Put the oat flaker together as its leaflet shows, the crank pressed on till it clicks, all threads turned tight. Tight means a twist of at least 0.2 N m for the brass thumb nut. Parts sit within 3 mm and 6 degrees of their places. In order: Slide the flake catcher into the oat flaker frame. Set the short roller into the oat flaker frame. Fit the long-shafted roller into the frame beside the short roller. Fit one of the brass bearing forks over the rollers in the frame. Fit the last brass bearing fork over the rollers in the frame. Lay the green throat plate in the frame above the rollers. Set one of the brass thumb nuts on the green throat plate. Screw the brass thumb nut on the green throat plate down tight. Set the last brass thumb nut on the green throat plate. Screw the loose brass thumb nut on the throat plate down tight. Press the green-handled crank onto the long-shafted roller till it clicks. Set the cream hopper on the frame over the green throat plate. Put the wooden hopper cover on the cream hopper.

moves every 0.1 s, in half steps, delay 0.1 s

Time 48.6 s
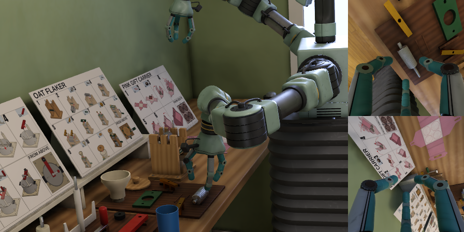C514 R499562793479597510516513402042t500471647i525515647m475515647e574536800 L509649638483598507410481540066t500541647i536479647m465479647e532590565

hold
hold
hold
L501498503
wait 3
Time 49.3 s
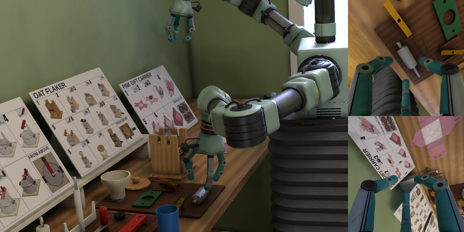C514 R499562793479597510516513402042t500471647i525515647m475515647e574536800 L508649639483598507410481540066t500541647i536479647m465479647e532590565

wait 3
L502504501
L502512501
L501528498500498500500
L501540498t500499500i499501500m500501500
L501548498
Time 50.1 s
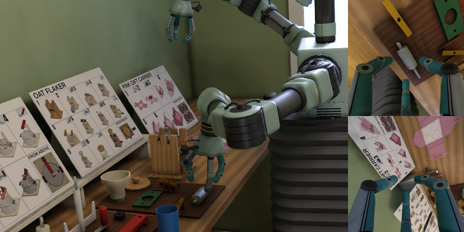C514 R499562793479597510516513402042t500471647i525515647m475515647e574536800 L508652639483598507410481539066t500541647i536479647m465479647e532592565

L500544500
L500532500
L502520501t500495500i495502500m504502500
Li495503500m505503500
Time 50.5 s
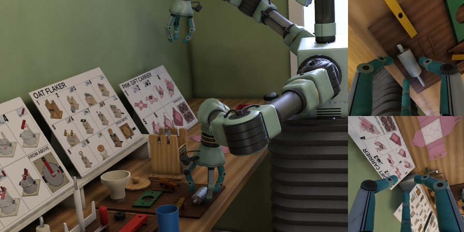C514 R499562793479597510516513402042t500471647i525515647m475515647e574536800 L508659638483598507410481539064t500540647i535480647m465480647e532595566

Lt500495500i495503500m505503500
Lt500495500i495503500m505503500
L503498499t500495500i495503500m505503500
Lt500500499i495503500m505503500
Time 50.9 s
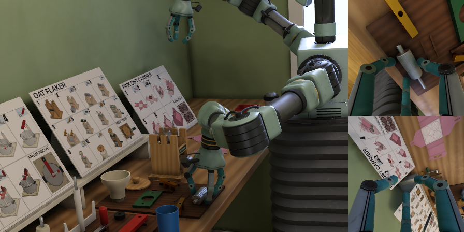C514 R499562793479597510516513402042t500471647i525515647m475515647e574536800 L508660638482598507410481539051t500534647i529484647m471484647e532595566

Lt500501500i495503500m505503500
Li494503500m505503500
Li494503500m505503500
Li494503500m505503500
